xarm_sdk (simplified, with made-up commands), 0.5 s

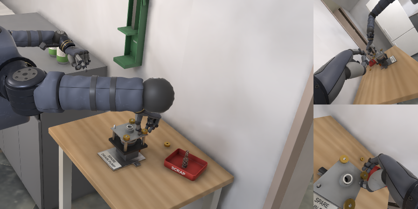R 535 -178 132, 0 0 -100, 100 7 -1, 28, tips 15 25 125, 24 68 125, 6 68 125, -10 42 61, -21 39 55. L 501 222 200, 3 -64 -77, -3 77 -64, 0, tips 32 -78 95, 29 -109 121, 6 -40 64, -10 -38 59, -22 -37 55. Camera -302 -1082 958, 61 62 -50, 76 -64 12
right.set_servo_cartesian([534.9, -177.7, 131.7, -179.7, 0.2, 94.3])
right.set_gripper_position(251)
right.move_thumb(15.4, 25.0, 124.6)
right.move_index(23.7, 68.3, 125.2)
right.move_middle(6.1, 68.4, 125.5)
right.move_ring(-9.9, 41.9, 61.1)
right.move_little(-21.2, 39.1, 54.9)
left.set_servo_cartesian([501.2, 222.2, 200.5, -140.4, 0.2, -177.7])
left.set_gripper_position(0)
left.move_thumb(32.4, -78.0, 94.7)
left.move_index(29.1, -109.4, 121.0)
left.move_middle(5.7, -40.4, 63.8)
left.move_ring(-9.6, -37.6, 59.2)
left.move_little(-21.5, -37.5, 54.7)

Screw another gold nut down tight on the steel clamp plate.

right.set_servo_cartesian([535.3, -178.3, 132.6, -180.0, -0.2, 133.1])
right.set_gripper_position(253)
right.move_thumb(15.4, 25.5, 124.7)
right.move_index(23.8, 68.4, 125.2)
right.move_middle(5.3, 68.5, 125.5)
right.move_ring(-9.9, 41.9, 64.0)
right.move_little(-20.5, 38.5, 58.9)
left.set_servo_cartesian([501.2, 222.3, 200.4, -140.4, 0.2, -177.6])
left.move_thumb(32.6, -78.7, 94.0)
left.move_index(29.0, -109.9, 121.9)
left.move_middle(5.7, -40.4, 63.7)
left.move_ring(-9.6, -37.7, 59.0)
left.move_little(-21.3, -37.5, 54.7)
